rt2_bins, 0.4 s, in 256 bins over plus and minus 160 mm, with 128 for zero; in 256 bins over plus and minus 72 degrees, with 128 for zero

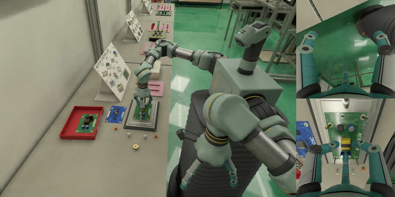R 467 -200 70, 0 -1 -100, -77 64 -1, 38, tips 0 -27 146, 24 14 146, -23 13 146. L 299 397 311, 0 0 -100, 0 -100 0, 142, tips 0 82 147, 71 -41 147, -71 -41 147. Base. Camera 492 703 823, -5 -79 -61, -100 5 1

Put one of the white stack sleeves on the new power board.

0 127 167 166 128 128 142 186 128 127 128 128 128 128 128 128 128 128 128 128 128 128 128 0 128 128 128 128 128 128 128 128 128 128 128 128
